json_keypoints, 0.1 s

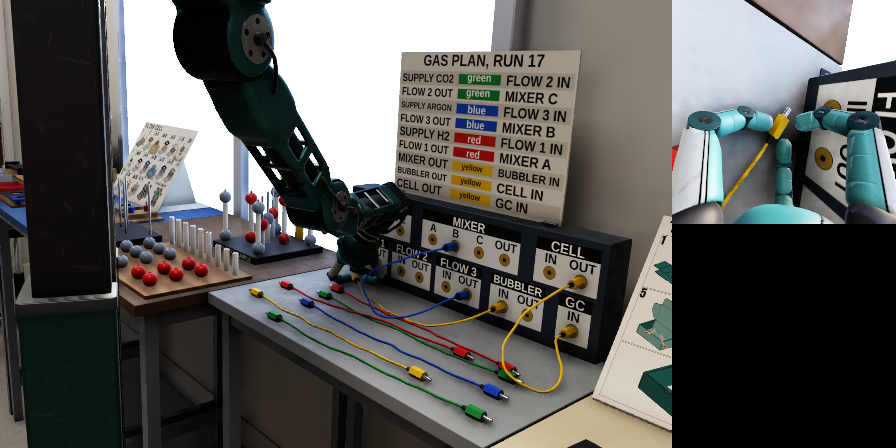R 446 450 12, 23 60 -77, 95 5 32, 29, tips 0 -23 137, 20 11 137, -20 11 137. Base. Camera -50 -882 456, 31 93 -22, 95 -31 3
{"arm": {"points": [418.9, 378.1, 104.3, 423.1, 449.0, 4.5, 469.7, 451.5, 20.4], "thumb": [0.0, -23.0, 136.7], "index": [19.8, 11.4, 136.6], "middle": [-19.9, 11.5, 136.6]}, "base": [0.0, 0.0, 0.000]}

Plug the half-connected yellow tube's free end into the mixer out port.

{"arm": {"points": [419.0, 379.1, 101.2, 423.6, 449.9, 1.4, 469.7, 452.4, 17.2], "thumb": [0.0, -21.4, 136.6], "index": [18.4, 10.7, 136.7], "middle": [-19.0, 11.2, 136.7]}}
